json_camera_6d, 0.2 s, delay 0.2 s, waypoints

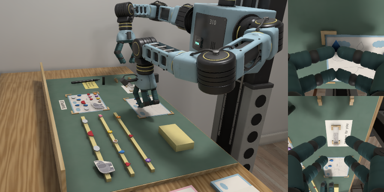R -76 -163 1248, 5 99 14, 93 -10 37, 28, tips 19 -22 131, 19 22 131, -19 22 131, -19 -22 131. L 6 42 993, 1 92 40, -39 -36 85, 2, tips 19 9 109, 19 -9 110, -19 -7 108, -19 7 108. Base. Camera 451, 5 -93 -37
{"right": {"position": [-0.076, -0.163, 1.248], "rotation": [-0.376, -0.113, 0.919, 0.925, -0.101, 0.366], "gripper": 0.028, "thumb": [0.019, -0.022, 0.131], "index": [0.019, 0.022, 0.131], "middle": [-0.019, 0.022, 0.131], "ring": [-0.019, -0.022, 0.131]}, "left": {"position": [0.006, 0.042, 0.993], "rotation": [-0.922, 0.164, -0.350, -0.386, -0.360, 0.849], "gripper": 0.002, "thumb": [0.019, 0.009, 0.109], "index": [0.019, -0.009, 0.110], "middle": [-0.019, -0.007, 0.108], "ring": [-0.019, 0.007, 0.108]}, "base": [0.000, 0.000, 0.000]}

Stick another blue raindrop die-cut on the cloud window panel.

{"right": {"position": [-0.076, -0.163, 1.248], "rotation": [-0.376, -0.113, 0.920, 0.925, -0.100, 0.366], "gripper": 0.028, "thumb": [0.019, -0.023, 0.132], "index": [0.019, 0.023, 0.132], "middle": [-0.019, 0.022, 0.131], "ring": [-0.019, -0.022, 0.131]}, "left": {"position": [0.005, 0.047, 1.048], "rotation": [-0.920, 0.165, -0.355, -0.392, -0.367, 0.844], "gripper": 0.000, "thumb": [0.019, 0.006, 0.108], "index": [0.019, -0.005, 0.107], "middle": [-0.019, -0.005, 0.106], "ring": [-0.019, 0.005, 0.106]}, "base": [0.000, 0.000, 0.000]}
